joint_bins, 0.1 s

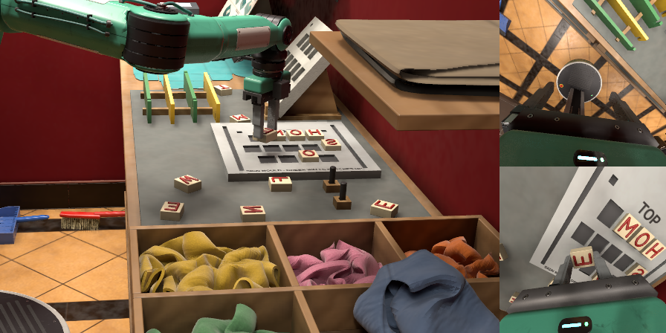R joints 80 60 -88 90 -95 83 -84, 615 -418 81, 0 0 -100, 91 42 0, 41. L joints 102 33 -79 132 109 -95 111, 359 83 284, 0 0 -100, 17 -99 0, 110. Torso joints 613. Base. Camera -250 -1805 636, 48 80 -37, 87 -50 4

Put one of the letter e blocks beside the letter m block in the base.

128 122 128 126 127 129 108 72 128 128 128 128 128 128 128 255 128 128 128 128
